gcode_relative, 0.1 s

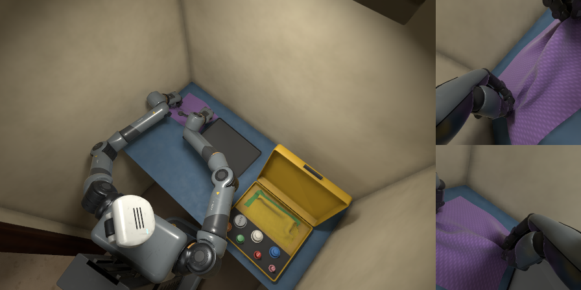R 691 166 46, 6 15 -99, 99 -10 5, 0, tips 17 41 122, 24 55 124, 6 58 123, -14 43 57. L 704 358 16, 8 13 -99, -97 24 -4, 0, tips 17 -50 121, 24 -57 123, 6 -39 120, -14 -43 56. Camera 102 -263 1261, 37 21 -91, 49 -87 0

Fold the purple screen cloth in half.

T1 G91 G1 X-0.5 Y0.5 Z2.0
T2 G91 G1 X0.0 Y0.0 Z0.0 A0.0 B0.0 C0.0 S0.5
